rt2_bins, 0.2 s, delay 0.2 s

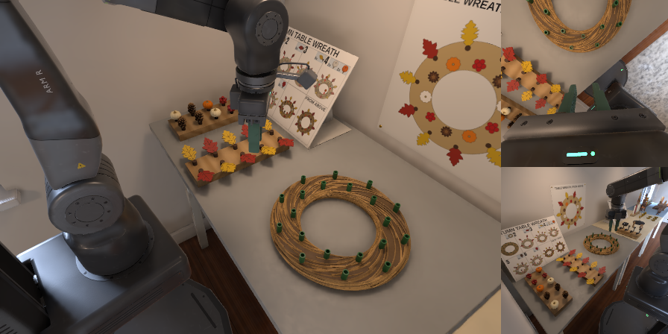R 379 -132 248, -3 2 -100, -75 -66 1, 28. Base. Camera 72 -503 618, 46 58 -67, 77 -64 -3

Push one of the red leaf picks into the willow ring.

0 144 161 125 129 128 99 189 128 128 128
